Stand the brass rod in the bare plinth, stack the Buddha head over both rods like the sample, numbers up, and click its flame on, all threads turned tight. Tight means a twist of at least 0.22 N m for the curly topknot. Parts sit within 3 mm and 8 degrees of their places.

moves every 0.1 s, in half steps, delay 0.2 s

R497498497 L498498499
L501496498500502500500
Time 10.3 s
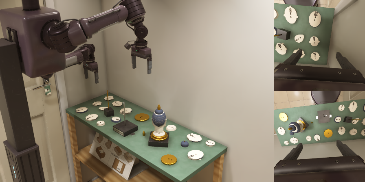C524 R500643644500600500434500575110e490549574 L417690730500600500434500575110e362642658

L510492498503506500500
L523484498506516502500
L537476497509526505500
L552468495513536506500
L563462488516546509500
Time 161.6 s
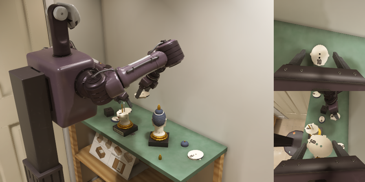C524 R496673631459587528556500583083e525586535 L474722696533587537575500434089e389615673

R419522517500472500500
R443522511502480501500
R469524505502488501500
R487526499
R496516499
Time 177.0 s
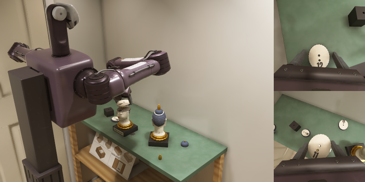C524 R474688638516587547595500468074e517604559 L402731704547587518536500407086e334615654

R500516497500500500507 L500498497500500500497
R500534497
R500534497500498500500
R501524496
R501512496 L500496497500500500497
hold
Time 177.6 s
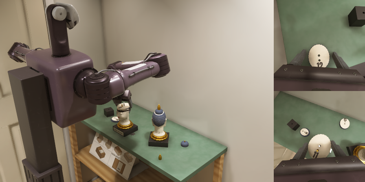C524 R474694639516587547595500469074e517607560 L403731704547587518536500407083e334615654

L498498499500500500497
hold
L500498497500500500497
hold
L500498497500500500497
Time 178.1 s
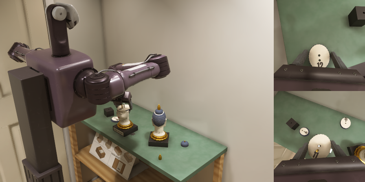C524 R474696638516587547595500469074e517608560 L402731704547587518536500407077e334615654

hold
R500500497500500500513 L500498497500500500497
hold
hold
hold
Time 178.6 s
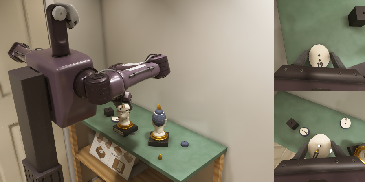C524 R474696638516587547595500469074e517608560 L402731704547587518536500407071e334615654

hold
hold
R498494496 L500494497
R498476490 L501476496
R498454485 L505454494
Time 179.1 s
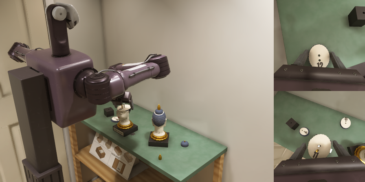C524 R474696638516587547595500469087e517608560 L402731704547587518536500407071e334615654

R506432481500504500500 L521434479503498500500
R522424487500508500497 L540426460500496500500
R562448509500516500500 L559428445500494500500
R599480536500522500500 L575434435500494500500
R620500548500526500500 L582438431500494500500
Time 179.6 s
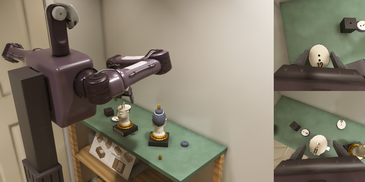C524 R476683636517587547594500466087e518601557 L407719699547587519537500407071e327613647

R620512548500530500500e496506507 L581440428500496500500
R612528545501532498500 L579440428500496500500
R601548540501532498497 L577438427500494500500
R583578533501530498500 L578438425500494500500
R568598525501530498500 L580438426500494500500
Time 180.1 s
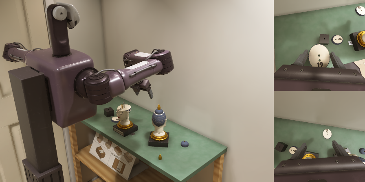C524 R506684648528587540582500443084e519602556 L428702681545587521542500409071e329613649

R555608519501528498500 L580438426500494500500
R542606513503526500500 L580442426500494500500
R526590507503520500500 L583446423498494499500e631474566
R516570503501512498500 L584454422498494499500
R507552501 L582468421500494500500
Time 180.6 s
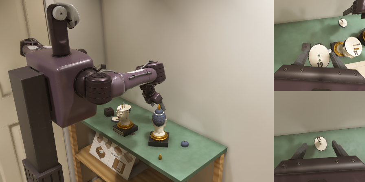C524 R525710655538587531563500423081e511619566 L450685661544587524547500412071e349611664

R501538498501502498500 L578484422500494500500
R498520496 L566500436500494500500e638476500
L548512451e599472490
L525518471500498500500e555486492
L510522485
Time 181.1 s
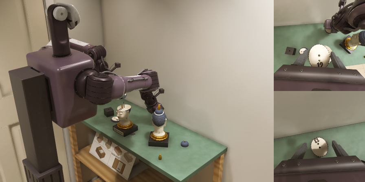C524 R528724656540587529559500419081e505628569 L472679642543586526552500415071e390603672

L502516494
hold
hold
hold
hold
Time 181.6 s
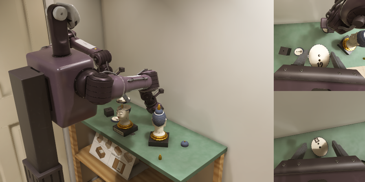C524 R527723656540587529559500419081e505628569 L475683638542587527553500415071e398602671

R500498497
R500508497 L500500497
R498524499 L501502496500498500500
R500532497 L501506496
R498532496 L500512494500498500500
R500524494 L498518496
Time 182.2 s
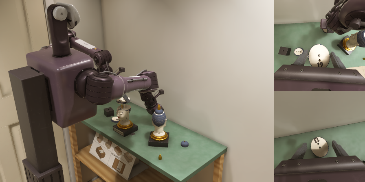C524 R527726656540587529559500419081e504630569 L476684638542587527553500415071e398602671

L500520497
L498514499
R500498497
hold
hold
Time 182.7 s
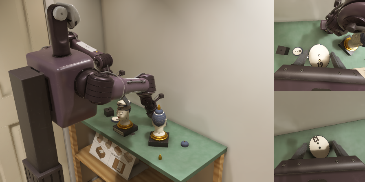C524 R527731656540587529559500419081e502633570 L476688638542587527554500416071e399605671

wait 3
R498498496
hold
hold
R500498494500500500497 L500510497
L500520497
L500522497500502500500
L500520497
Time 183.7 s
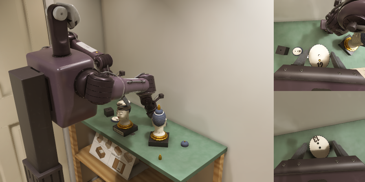C524 R527731656540587529559500419081e502633570 L476689638542587527554500416071e399606671

R500498497500500500497 L497512497
L500502497
R498498496500500500497
R498498496
R498498496500500500497
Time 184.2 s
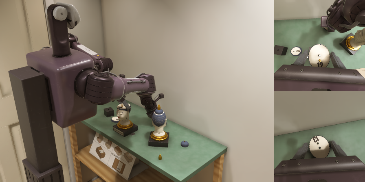C524 R527731656540587529559500419075e502633570 L476694638542587526553500415071e399608671

hold
R500498497501500498497
hold
R501498496500500500497
L500498497500500500513
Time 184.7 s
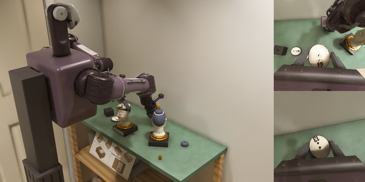C524 R527731656541587529559500419068e502633570 L476694638542587526553500415071e399608671

hold
hold
hold
R498494496500498500500 L497496495
R497474497500492500500 L488480489
R496450499500484500500 L478462486502500501497
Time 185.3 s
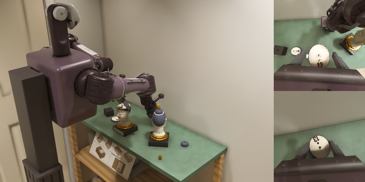C524 R527731656540587529559500419067e502633570 L476694638542587526553500415084e399608671

R487434497500466500500e548442473 L464444493
R474430493500450500500e555432461 L454440510499498502500
R467436490500442500500e550438458 L453460554496496505500
R461446490500438500500e540448460 L457488598496494507497
R461452493500438500500e532452467 L461506617496494507500
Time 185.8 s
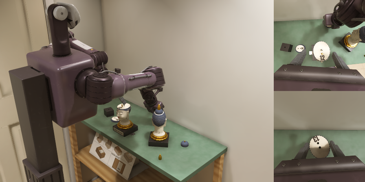C524 R524719656532587538577500436067e512621564 L468683638542587526554500416081e392603672

R461454493500438503500 L463518619496494507497
R461452490499436502500 L464530614495492506500e434520488
R461448487500436500500 L465542607495492506497e454514489
R461450484502436501500 L464556602496494507500e476516495
R461452484500438503500 L467566599498494506497e493514499
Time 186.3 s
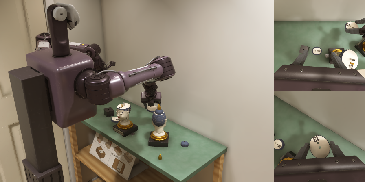C524 R514705654505587549600500490067e521607554 L458685668534591524559499419075e364607670

R461452484499438502500 L472566590496494505500
R461452484500438500500 L473558580496494505497
R462450483500438500500 L479546558499496504500
R463452481500438500500 L488532535500498503497
R462456480500438500500 L495514514
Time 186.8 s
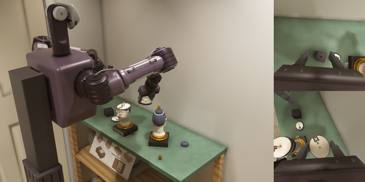C524 R503692651476587544587500548067e522597551 L449703695528594522563499423066e361611669

R457460479499438502500 L497502503500498500497
R456466478499438502500
R454474476500438500500 L500498497500500500497
R451482474500438500500
R450488472502438501500 L501498496501500498497
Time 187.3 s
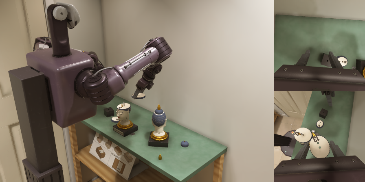C524 R492681646456587522545500589067e515588556 L447707700526594522565500424060e362612670

R448496471500438500500
R448500471500438500500 L498496496502500501497
R453504472500446500500
R462510477500456500500 L500498497500500500497
R475518483500470500500
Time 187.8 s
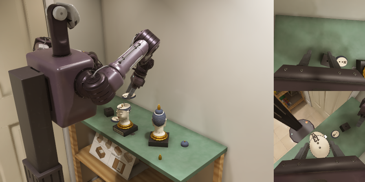C524 R478678639451587494487500599067e503583566 L447707700526594522564500423052e362612669

R488524489499484502500 L500498497500500500497
R495518493
L500498497500500500497
R500498497
R500498497501500498500
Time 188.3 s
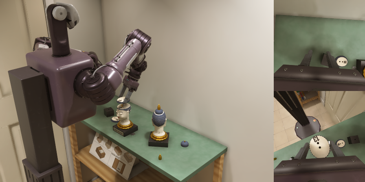C524 R472683636453586481462500593067e497584572 L447707700526594522564500423046e362612670

hold
L500498497
R500500497500502500500
R500504497
R500510497
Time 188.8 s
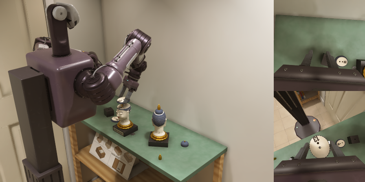C524 R472683636454587481463500593067e496584572 L447707700526594522564500423043e362612670

R500514497
R498518496
R498518496
R500510494
R501502496
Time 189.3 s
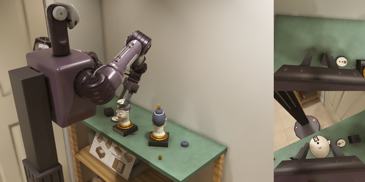C524 R472687636454587482463500593067e497586572 L447707700526594522564500423043e362612670

hold
hold
R500504497
R500510497
R498514496
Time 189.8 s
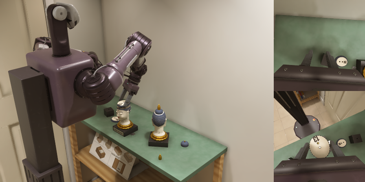C524 R472688636454587482463500593067e497587573 L447707700526594522564500423043e362612670

R500512497
R500506497
hold
hold
R500498497500500500513
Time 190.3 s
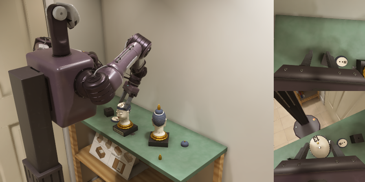C524 R472692636454587481463500593067e496589574 L447707700526594522564500423043e362612670

hold
hold
hold
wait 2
R507488498 L508502488497500503500
R517472502 L519508472493500508500
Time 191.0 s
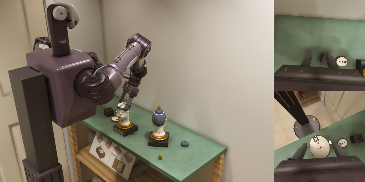C524 R472692636454587481463500593080e496589574 L447707700526594522564500423043e362612670

R533456499501502498500 L534516452489500512500
R545446488501506498500 L544524437486500519500
R545460457501514496497 L552528428483500522500
R535492417502524491500 L554528425482500521500e616508503
R525516389504532490500e573470410 L548530430483500520500
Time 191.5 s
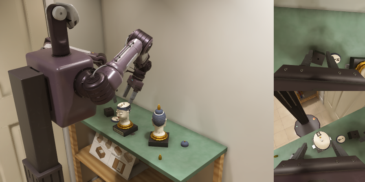C524 R480682635454587484467500594080e498584570 L456712690515598512564500423043e375613672

R522524381504534490497e584496398 L537530445488500516500
R523526382501532490500e579514394 L524534463492500509500
R525528383499532489497e574532387 L511536481496500505500
R533528389498534487500e571554379 L502526491
R551528393498534487497e557562374 L498512496
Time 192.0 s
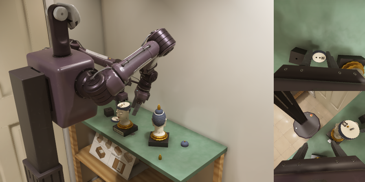C524 R487687605460592499496499600072e517577544 L466722675501600500565500424043e399616671

R571528403498536487500e537560381 L498500499500500500500
R589528419496538486497e521558396 L498498499
R605528437495536488500e510550419
R613528455494534489497e503538447
R618524468494534489500e502530464
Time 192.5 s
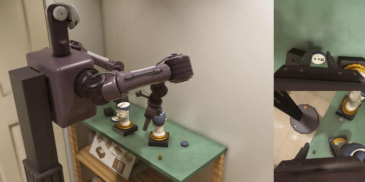C524 R506695580473596509530500595066e531592509 L466724675500600500565500424043e402618670

R621522470494532489497
R620524472492534488500
R620526475492536488497
R610532498492540488500
R592540535488546487497
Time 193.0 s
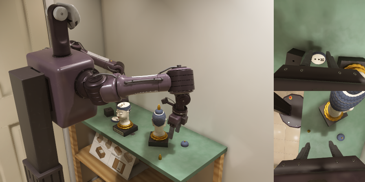C524 R539702571486599509559501580057e531600499 L466724675500600500564500424043e402618670

R557544571488544487500
R514540597491538489500
R485538593491530492500
R479536572494520495500
R485536545498512496500
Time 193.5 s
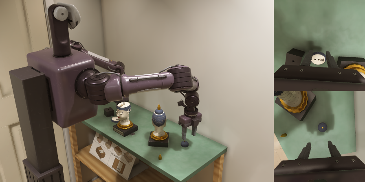C524 R556714585498600502585501552054e533606520 L467724675500600500564500424043e402618670

R493536520500506497500
R496528507
hold
R498500499
hold
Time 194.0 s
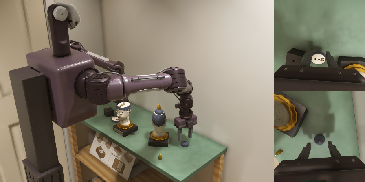C524 R554723594500600500589500545054e530614534 L466724675500600500564500424043e401618670

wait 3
R497498500
hold
hold
L496498499
hold
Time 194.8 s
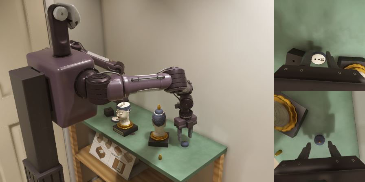C524 R554723595500600500589500545054e530614534 L466724675500600500564500424043e401618670

L498502499
L498516499
L498530499
L498532499
L497526497
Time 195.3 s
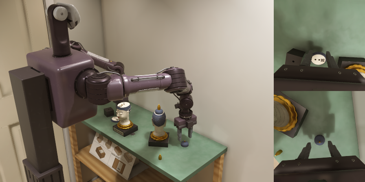C524 R554723595500600500589500545054e530614534 L466726675500600500565500424043e402619670

L492516493
L486506488
L477500480
L470500474
L461500466500502500500
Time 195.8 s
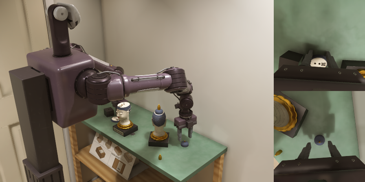C524 R554723595500600500589500545054e530614534 L465732674500600500564500424043e402622670

L452498461
L449498458
L449500458500498500500
L449500458
L450500459500496500500
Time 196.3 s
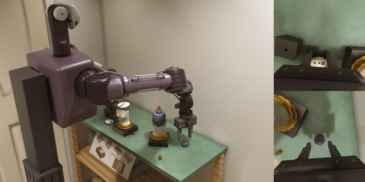C524 R554723595500600500589500545054e530614534 L454732665500600500564500423043e392622672

L459498465
L467498471500498500500
L471500475499498502500
L476500479499498502500e492496501
L485500487e499494502
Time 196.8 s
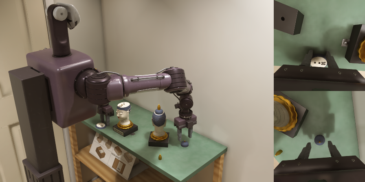C524 R554723595500600500589500545054e530614535 L442732655500600501566500425043e382622672

hold
hold
hold
L495498496
L492498493
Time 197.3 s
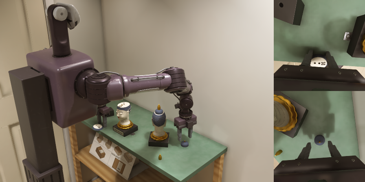C524 R554723595500600500589500545054e530614535 L439732653500600500567500425043e380621672

L492500493
L492500493500500500540
L494500495500500500540
L497500497500500500540
L500498497500500500540
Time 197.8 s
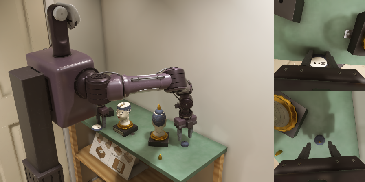C524 R554723595500600500589500545054e530614535 L438732652500600500566500425043e379621672

L500498497500500500540
L498498499500500500531
hold
hold
hold
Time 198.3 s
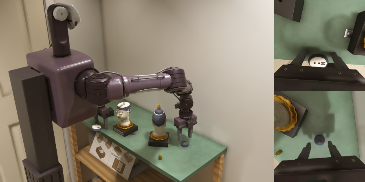C524 R554723595500600500589500545054e530614535 L437732651500600500566500425083e379621672

L489498488
L477498477
L465500470
L461500466
L467500471
